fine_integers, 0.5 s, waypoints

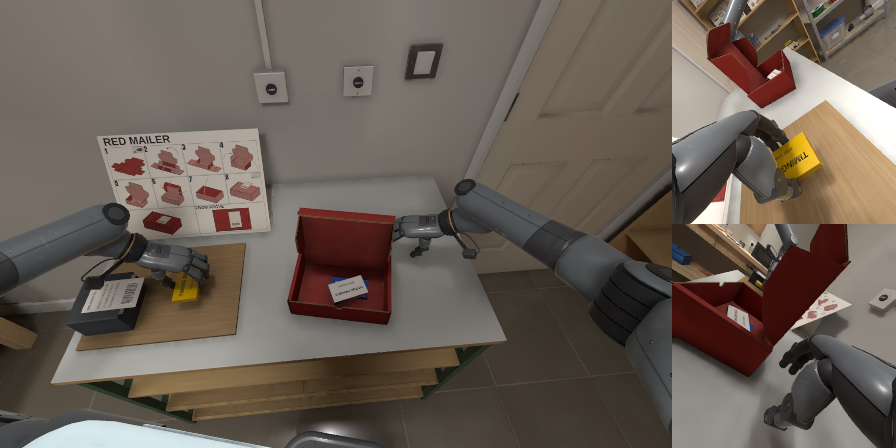R 615 -93 855, 2 26 -96, 8 96 26, 62, tips 17 8 124, 27 86 125, 6 86 125, -16 86 121. L 427 426 866, 0 -1 -100, -32 95 -1, 51, tips 17 -13 124, 27 -80 125, 6 -81 125, -16 -82 121. Base. Head 9 50. Camera 127 12 1514, 64 10 -77, 15 -99 0
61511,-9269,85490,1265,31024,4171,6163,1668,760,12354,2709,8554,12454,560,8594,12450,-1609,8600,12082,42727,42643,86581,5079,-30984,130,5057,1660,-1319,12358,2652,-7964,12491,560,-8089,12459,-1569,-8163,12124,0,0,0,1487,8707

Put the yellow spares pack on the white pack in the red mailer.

61479,-9304,85492,1265,31021,4176,6183,1679,772,12352,2754,8568,12455,560,8581,12454,-1656,8614,12084,42668,41025,93233,6545,-30724,67,3573,1771,-2923,12157,2552,-7054,12389,560,-7674,12379,-1581,-7993,12096,-2,4,-2,1472,8707
